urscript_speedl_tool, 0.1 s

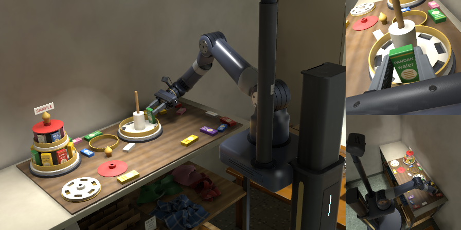R -149 794 1781, -72 31 -62, -67 -8 74, 35. Base. Camera 890, -3 42 91, 100 6 0

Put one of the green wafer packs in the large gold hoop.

speedl(in_tool([-0.016, 0.011, -0.025, 0.01, 0.23, 0.11]), a=5)
rq_move(185)
set_base([0.000, 0.000, 0.00])
